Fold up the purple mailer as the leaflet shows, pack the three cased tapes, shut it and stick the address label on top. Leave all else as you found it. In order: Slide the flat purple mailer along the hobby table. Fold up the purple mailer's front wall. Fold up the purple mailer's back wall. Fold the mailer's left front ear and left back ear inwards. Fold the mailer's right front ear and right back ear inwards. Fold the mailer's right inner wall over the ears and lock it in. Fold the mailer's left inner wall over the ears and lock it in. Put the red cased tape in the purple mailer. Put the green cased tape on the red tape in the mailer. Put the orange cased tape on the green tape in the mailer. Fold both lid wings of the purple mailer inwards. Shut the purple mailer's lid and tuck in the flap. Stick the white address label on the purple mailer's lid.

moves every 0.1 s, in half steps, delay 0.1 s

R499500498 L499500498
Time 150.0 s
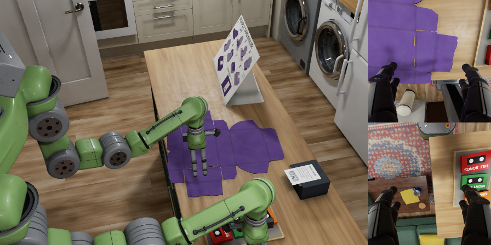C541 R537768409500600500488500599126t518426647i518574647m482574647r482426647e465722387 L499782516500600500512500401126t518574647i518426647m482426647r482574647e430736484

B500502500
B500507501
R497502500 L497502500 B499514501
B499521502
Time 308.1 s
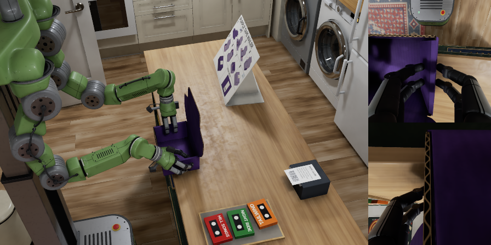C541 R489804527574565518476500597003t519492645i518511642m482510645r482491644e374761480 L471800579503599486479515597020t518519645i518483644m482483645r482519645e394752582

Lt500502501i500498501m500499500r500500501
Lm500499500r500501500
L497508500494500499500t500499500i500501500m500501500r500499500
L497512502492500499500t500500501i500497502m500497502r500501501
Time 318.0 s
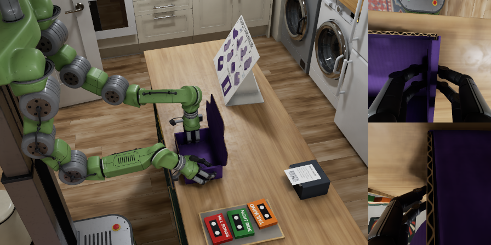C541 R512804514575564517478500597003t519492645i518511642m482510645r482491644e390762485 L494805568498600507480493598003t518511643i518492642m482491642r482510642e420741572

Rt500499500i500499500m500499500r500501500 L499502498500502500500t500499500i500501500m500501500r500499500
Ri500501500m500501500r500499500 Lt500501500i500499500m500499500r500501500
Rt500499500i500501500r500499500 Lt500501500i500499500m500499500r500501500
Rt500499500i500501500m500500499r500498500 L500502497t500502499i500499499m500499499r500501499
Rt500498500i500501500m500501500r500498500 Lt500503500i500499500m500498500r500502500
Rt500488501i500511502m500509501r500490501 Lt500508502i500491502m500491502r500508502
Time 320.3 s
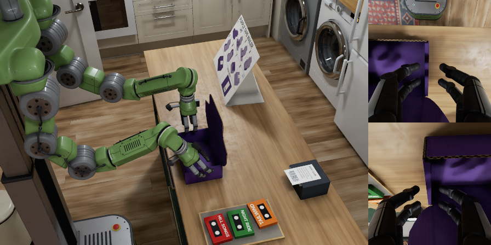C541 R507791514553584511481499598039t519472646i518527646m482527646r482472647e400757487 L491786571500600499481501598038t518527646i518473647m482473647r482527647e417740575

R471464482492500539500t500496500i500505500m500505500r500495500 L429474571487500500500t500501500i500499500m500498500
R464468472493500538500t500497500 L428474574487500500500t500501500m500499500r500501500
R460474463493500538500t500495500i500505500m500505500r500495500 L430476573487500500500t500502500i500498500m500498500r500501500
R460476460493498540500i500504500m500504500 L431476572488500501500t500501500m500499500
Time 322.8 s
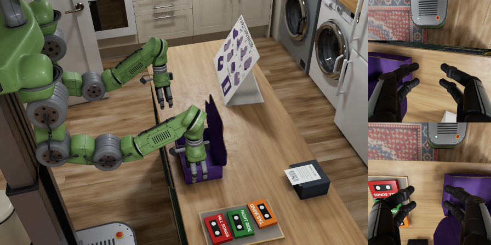C541 R502777492500600501473499596060t519462646i518538646m482538646r482462647e431738473 L469773589505598480474520594043t518529647i518471647m482471647r482529647e399738572

B518446527
B516453524
B513464519
B509476513
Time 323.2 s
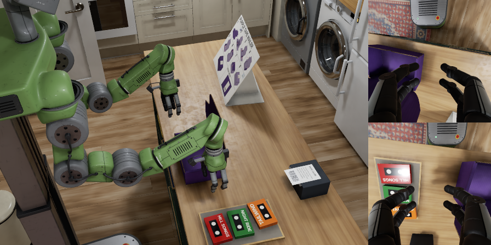C541 R516778484499600501467499594060t519462646i518538646m482538646r482462647e446738460 L475773579507598481467520592043t518529647i518471647m482471647r482529647e406738557

B504489506
hold
hold
hold
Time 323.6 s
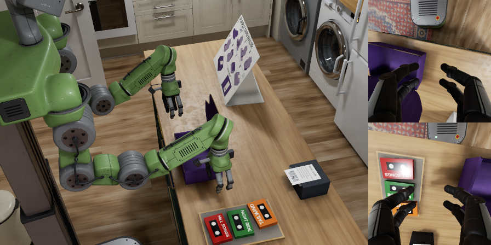C541 R518777484500600500465500594060t519462646i518538646m482538646r482462647e448738459 L476774578507598481466521592043t518529647i518471647m482471647r482529647e407738554

hold
hold
hold
hold
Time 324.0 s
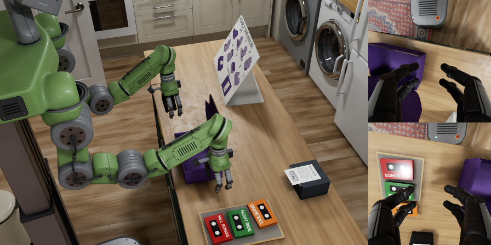C541 R518777483499600500466499594060t519462646i518538646m482538646r482462647e448738459 L476773578507598481466520592043t518529647i518471647m482471647r482529647e408738554

hold
hold
R495506476500502500500t500495500i500505500m500505500r500495500
R494514449500504500500t500497500i500503500m500503500r500497500e481498494 L499500496
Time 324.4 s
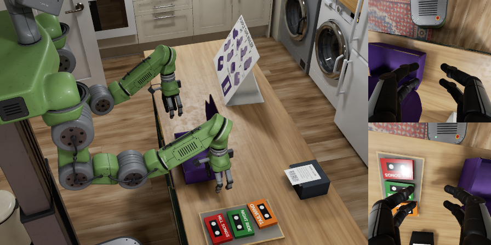C541 R517777482500600500466500594061t519461646i518538646m482538646r482461647e447739458 L476773578507598481466521592043t518529647i518471647m482471647r482529647e407738554

R494522422500506500500t500493500i500508500m500508500r500492500e475504486
R493526405500506500500t500498500i500503500m500503500r500498500e474510482
R493530398500506500500t500493500i500507500m500507500r500493500
R492534403499508498500t500498500i500502500m500503500r500498500
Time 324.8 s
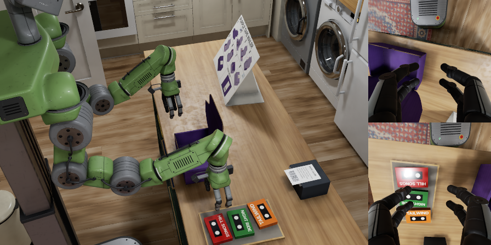C541 R516781466500600501470499595072t519456647i518544646m482544646r482456647e444740454 L476773578507598481466521592043t518529647i518471647m482471647r482529647e407738554

R494546432t500493500i500507500m500507500r500493500
R496558461t500490500i500511500m500511500r500489500
R500558483t500485500i500516500m500516500r500484500
R501550494t500483500i500518500m500518500r500482500
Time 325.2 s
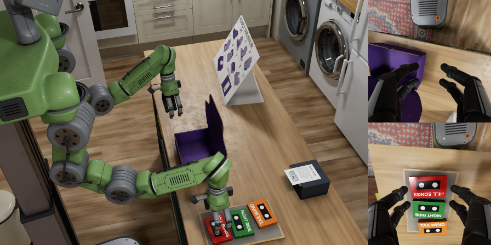C541 R515793453500600500472500596096t519443647i518556647m482556647r482444647e441747449 L476773578507598481466521592043t518529647i518471647m482471647r482529647e408738554

R500530497i500515500m500515500r500485500
R499512496500502500500t500491500
Rt500495500
Rt500498500
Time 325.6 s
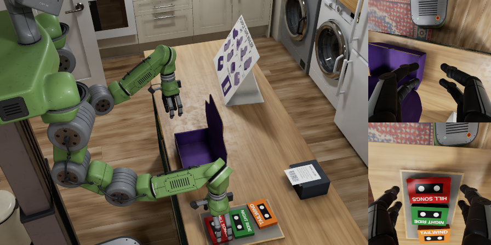C541 R515796453500600500473500596125t519430647i518571647m482571647r482429647e440748450 L476773578507598481466521592043t518529647i518471647m482471647r482529647e407738554

hold
R502506499t500502500i500499500m500499500r500501500
R502516499500498500500
R503528498t500502500i500498500m500498500r500502500
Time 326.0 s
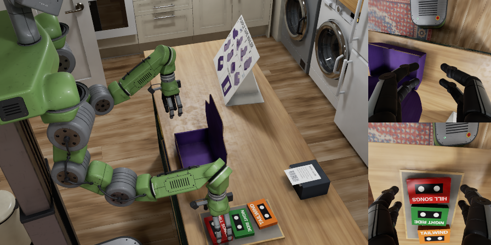C541 R515797453500600500473500596124t519430647i518570647m482570647r482430647e440749450 L476773578507598481466521592043t518529647i518471647m482471647r482529647e408738554

R505532496t500503501i500495501m500495501r500504501
R503532498t500511503i500484504m500484504r500515504
R500528497t500501500i500498500m500498500r500501500
R500524497t500509501i500486502m500486502r500514502
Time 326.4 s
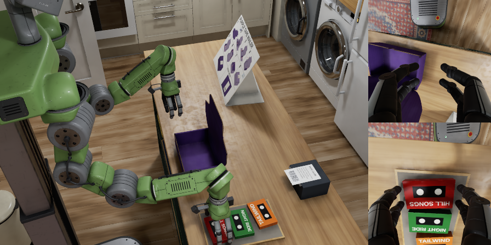C541 R515803453500600500472500596108t519437649i518561649m482561649r482438649e440751450 L476773578507598481466521592043t518529647i518471647m482471647r482529647e407738554

R500516497t500515502i500477502m500477502r500524502
Rt500496499i500507498m500506498r500495498
Rt500493498i500510497m500510497r500492497
Rt500502499i500499499m500499499r500501499
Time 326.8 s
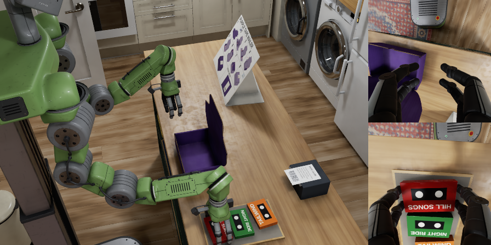C541 R515805453500600500472500596113t519435648i518564648m482564648r482436648e440751450 L476773578507598481466521592043t518529647i518471647m482471647r482529647e407738554

Rt500521501i500472502m500472502r500527502
Rt500537499i500449497m500449497r500550498
Rt500503500i500498500m500498500r500502500
Rt500517500i500477501m500477501r500523501
Rt500532499i500456497m500456497r500545497
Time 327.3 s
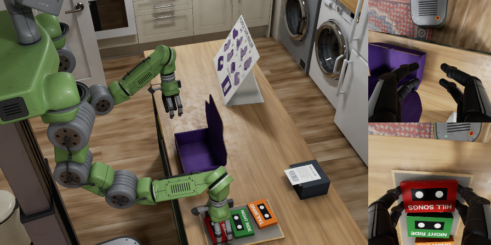C541 R515805453500600500472500596103t519440647i518559648m482559648r482440648e440751450 L476773578507598481466521592043t518529647i518471647m482471647r482529647e407738554

Rt500539497i500445493m500445493r500554493
Rt500537497
Ri500445492
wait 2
R500478497
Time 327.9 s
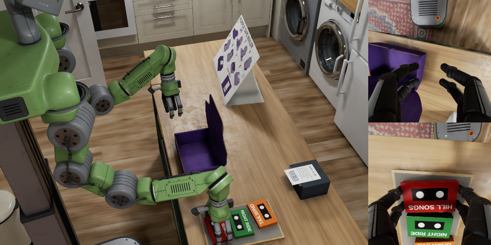C541 R515805453500600500472500596102t519442647i518560648m482560648r482442648e440751450 L476773578507598481466521592043t518529647i518471647m482471647r482529647e407738554

R499452498
R498430504
R496422515
R493430540501502502500
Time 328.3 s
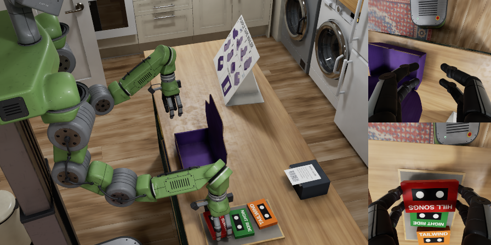C541 R515796454501600500472500596102t519442647i518560648m482560648r482442648e440748450 L476773578507598481466520592043t518529647i518471647m482471647r482529647e407738554

R489450568501504502500
R485474589501506502500
R481490602501506502500
R481498607501506502500
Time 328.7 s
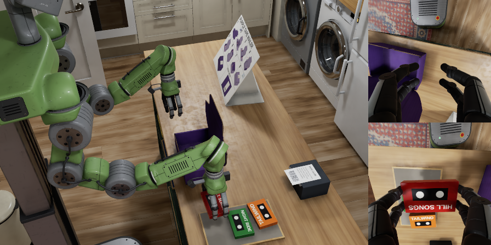C541 R512783471501600500476500597102t519442647i518560648m482560648r482442648e440741454 L476773578507598481466520592043t518529647i518471647m482471647r482529647e408738554

R481502607501504502500e503488540 L499500496
R481502604501504502500e507490542
R481504604e510488547
R481504604503502500500e513486550
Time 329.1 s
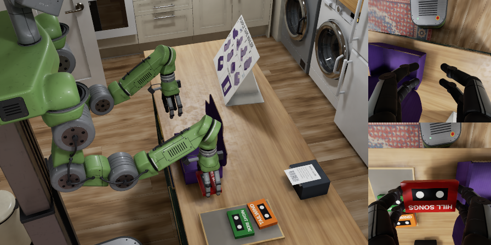C541 R509783492500600499479501598102t519442647i518560648m482560648r482442648e440740459 L476773578507598481466520592043t518529647i518471647m482471647r482529647e407738554

R480504603e515484554
R478506604e517484560
R479508606502500499500e519484566
R480506603e520482570
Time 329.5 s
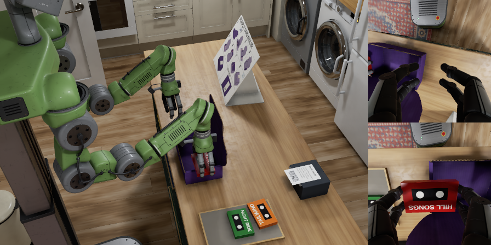C541 R504784518500600499480501598102t519442647i518560648m482560648r482442648e444737471 L476773578507598481466520592043t518529647i518471647m482471647r482529647e407738554

R480506600e521480574 Le500498513
R484504582
R489502558
R493502530
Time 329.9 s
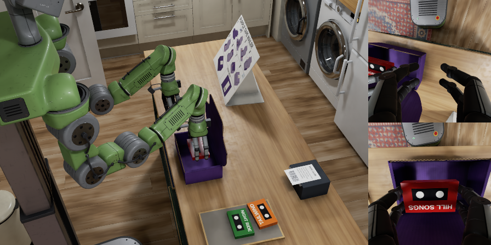C541 R501785537500600499480501598102t519442647i518560648m482560648r482442648e447735479 L476773578507598481466520592043t518529647i518471647m482471647r482529647e407738554

hold
hold
hold
hold
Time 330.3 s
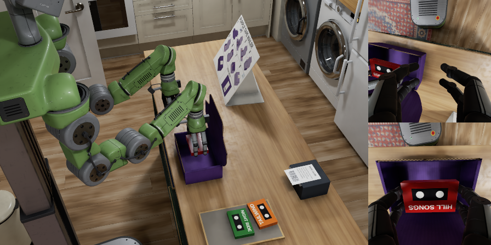C541 R500785541500600500480500598102t519442647i518560648m482560648r482442648e448734482 L476773578507598481466520592043t518529647i518471647m482471647r482529647e407738554

hold
hold
R498500494
hold
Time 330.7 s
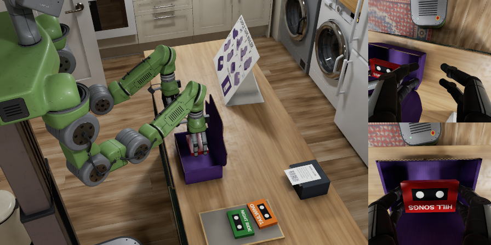C541 R500785541500600500480500598102t519442647i518560648m482560648r482442648e448734482 L476773578507598481466521592043t518529647i518471647m482471647r482529647e407738554

hold
hold
R499522496
R499546496
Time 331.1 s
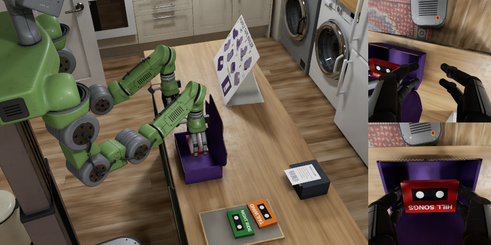C541 R500785541500600500480500598102t519442647i518560648m482560648r482442648e447735481 L476773578507598481466521592043t518529647i518471647m482471647r482529647e407738554

R499562496
R500568497
R499564496
R498552497
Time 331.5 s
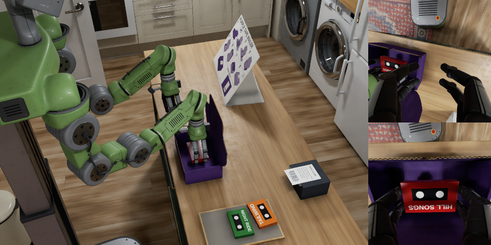C541 R500799541500600499480501598102t519442647i518560648m482560648r482442648e447740481 L476773578507598481466521592043t518529647i518471647m482471647r482529647e407738554

R498540497
R498528497t500528500i500457498m500458498r500539498
R499514496t500510501i500485502m500485502r500513502
Rt500499500i500501500m500501500r500499500
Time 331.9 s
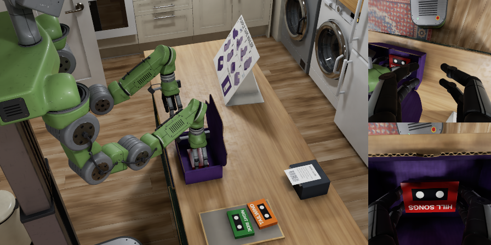C541 R500806541500600499480501598102t519442647i518560648m482560648r482442648e447742481 L476773578507598481466521592043t518529647i518471647m482471647r482529647e407738554

Rt500499500i500501500m500501500r500499500
Rt500499500i500502500m500502500r500499500
Rt500498500i500502500m500502500r500498500
Rt500494499i500505500m500505500r500494500
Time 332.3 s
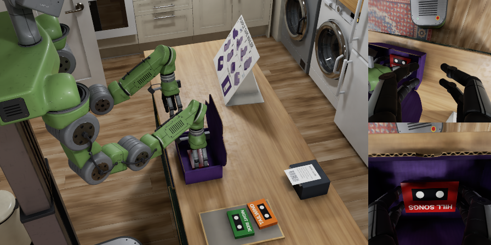C541 R500807541500600500480500598108t519439647i518563647m482563647r482439648e447742481 L476773578507598481466521592043t518529647i518471647m482471647r482529647e407738554

Rt500491500i500507500m500508500r500492500
Rt500494500m500505500
Ri500501499m500501499r500498499
hold
hold
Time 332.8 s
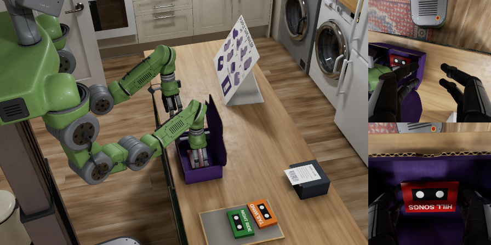C541 R500807541500600500480500598122t519431647i518569647m482569647r482432647e447742481 L476773578507598481466521592043t518529647i518471647m482471647r482529647e407738554

R499478496
R499452496t500499500i500501500m500501500r500499500
R498430497
R497418492501502502500i500501500r500499500
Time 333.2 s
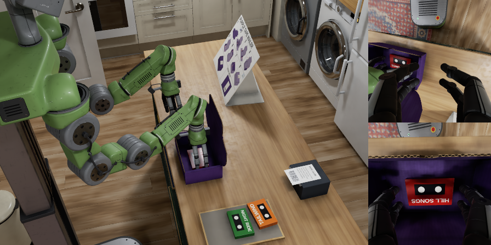C541 R500797541501600500480500598123t519430647i518569646m482570647r482431647e447739481 L476773578507598481466521592043t518529647i518471647m482471647r482529647e407738554

R500422477
R505440456500500503500i500501500m500501500r500499500
R511468429
R516488405
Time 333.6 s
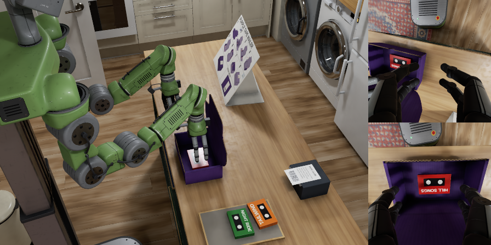C541 R501784533500600501480499598125t519430647i518570646m482571646r482430647e446735476 L476773578507598481466521592043t518529647i518471647m482471647r482529647e407738554

R517500392
R518502391
R519502393
R523502395
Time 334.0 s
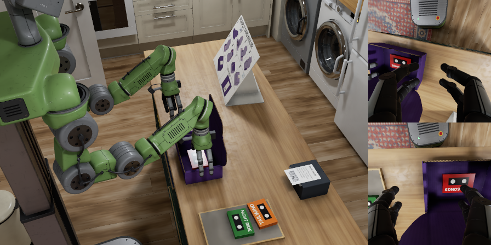C541 R505783510500600501480499598125t519430647i518571646m482571646r482429647e442737465 L476773578507598481466521592043t518529647i518471647m482471647r482529647e407738554

R529504396
R537504400
R545506404497502500500
R553508408
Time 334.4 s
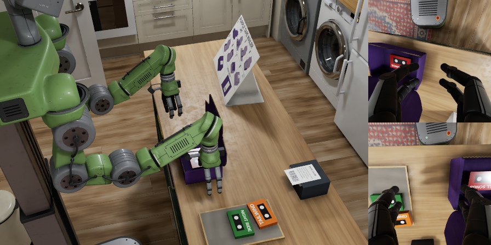C541 R512783491500600501481499598125t519430647i518571646m482571646r482429647e442738460 L476773578507598481466521592043t518529647i518471647m482471647r482529647e407738554

R558512411
R561510414
R561510414499502498500
R560514417
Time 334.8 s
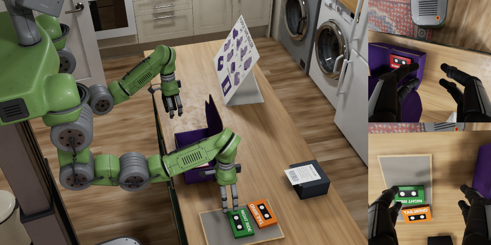C541 R524785473499600501481499598125t519430647i518571646m482571646r482429647e450738456 L476773578507598481466521592043t518529647i518471647m482471647r482529647e407738554

R553530428
R541544442
R525554466
R510552487499502498500
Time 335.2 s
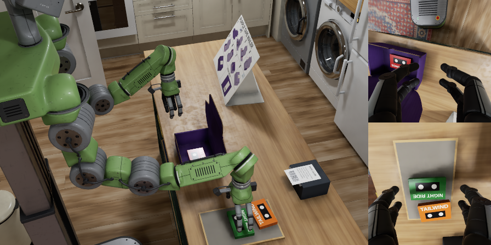C541 R534791458499600501482499598125t519430647i518571646m482571646r482429647e459739451 L476773578507598481466521592043t518529647i518471647m482471647r482529647e407738554

R500534497
hold
hold
R502504499
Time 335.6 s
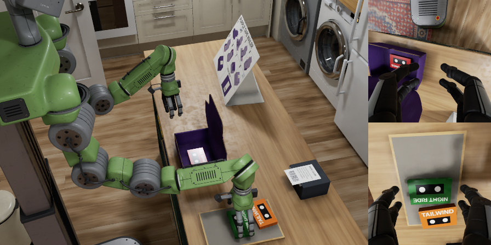C541 R535797458500600500483500599125t519430647i518571646m482571646r482429647e459741451 L476773578507598481466521592043t518529647i518471647m482471647r482529647e407738554

R503506498t500501500i500498500m500498500r500501500
R504516499500498500500i500499500m500499500
R506526501500496500500t500502500i500498500m500498500r500502500
R503532500t500504501i500493502m500493502r500506502
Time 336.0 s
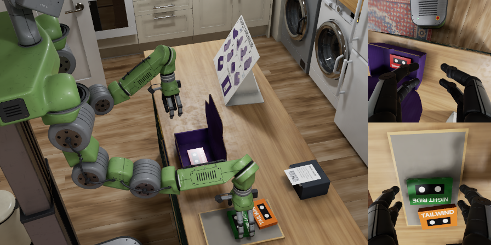C541 R535799458499600500482500598122t519431647i518569647m482569647r482431647e460742451 L476773578507598481466521592043t518529647i518471647m482471647r482529647e407738554

R502530499499498498500t500501500i500499500m500498500r500501500
R502528499t500503501i500493502m500494502r500506502
R502524499t500510502i500485503m500485503r500515503
R500516497t500501500i500497500m500498500r500502500
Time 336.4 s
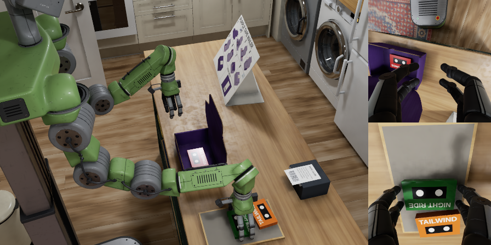C541 R536805459500600499481501598109t519436648i518561649m482561649r482438649e460743451 L476773578507598481466521592043t518529647i518471647m482471647r482529647e407738554

Rt500496499i500507498m500506498r500495498
Rt499494498i500509497m500509497r500493497
Rt499501499i500502498m500502498r500497498
Rt500507499i500497499m500497499r500503499
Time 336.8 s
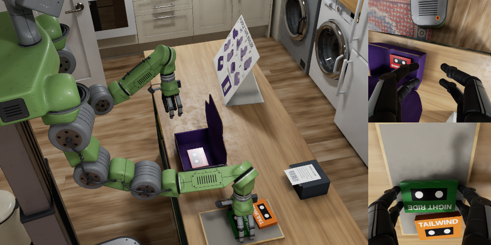C541 R536805458500600500481500598118t518432647i518567647m482567647r482433647e460744451 L476773578507598481466521592043t518529647i518471647m482471647r482529647e407738554

Rt500508500i500494500m500495500r500505500
Ri500494500m500494500r500506500
Ri500494500m500494500r500506500
Rt500497500i500499500m500499500r500506500
Rt500504501i500489502m500490502r500510502
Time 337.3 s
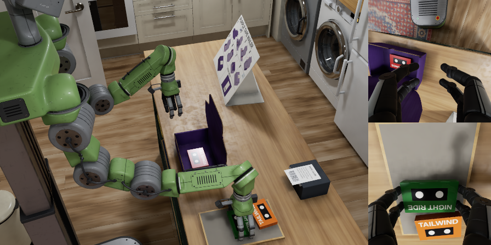C541 R536805458500600499481501598107t518438646i518561646m482561646r482439646e460744451 L476773578507598481466521592043t518529647i518471647m482471647r482529647e407738554

Rt500520502i500468501m500469501r500531501
Rt500534500i500449495m500449495r500551496
Rt500537498i500444491m500444491r500557491
hold
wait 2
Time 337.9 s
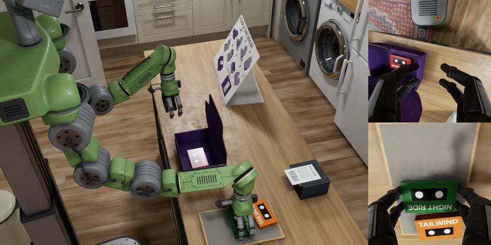C541 R536805459500600499481501598102t518441647i518559647m482559647r482441646e460744451 L476773578507598481466521592043t518529647i518471647m482471647r482529647e407738554

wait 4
R502504499
hold
hold
hold
R502482499
R500458500
R498436501
